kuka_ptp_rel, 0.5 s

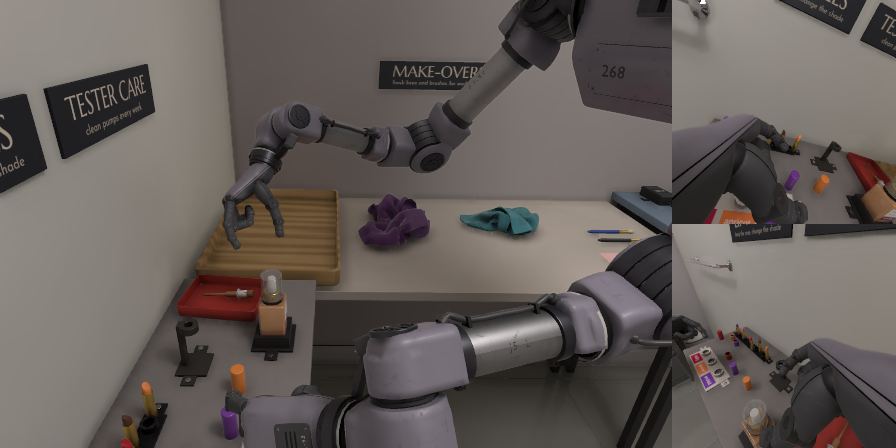R joints 17 30 93 58 -74 10, 551 -337 208, -9 51 -85, 100 8 -6, 47, tips 15 3 124, 24 87 125, 5 44 73, -11 40 66, -27 38 59. L joints 28 -11 63 46 -57 -1, 618 -21 146, -12 -81 -57, -99 15 0, 46, tips 15 -4 124, 24 -88 126, 5 -43 74, -11 -40 66, -27 -38 59. Torso joints 639. Base. Camera 708 368 574, -37 -82 -43, -91 40 2

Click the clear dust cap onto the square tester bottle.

R: PTP_REL {A1 1.35, A2 2.67, A3 -0.15, A4 2.55, A5 -1.01, A6 0.58}
R: GRIP(46.6)
R: SET_thumb({thumb_x 0.4, thumb_y 1.2, thumb_z 0.0})
L: GRIP(46.8)
